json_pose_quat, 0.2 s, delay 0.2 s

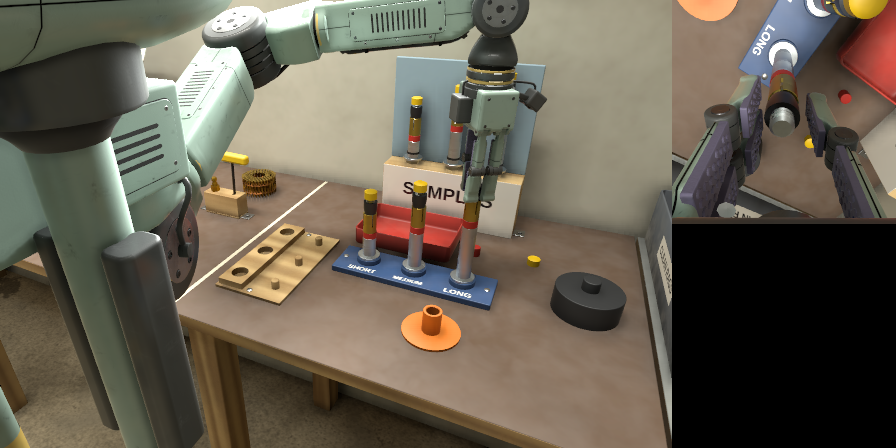R 630 -275 952, 0 1 -100, 83 56 0, 32. Base. Camera -61 -374 1236, 80 38 -47, 43 -90 -1
{"arm": {"position": [0.630, -0.275, 0.952], "rotation": [0.004, -0.470, -0.883, -0.002], "gripper": 0.032}, "base": [0.000, 0.000, 0.000]}

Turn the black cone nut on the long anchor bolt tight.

{"arm": {"rotation": [0.002, -0.273, -0.962, -0.002]}}
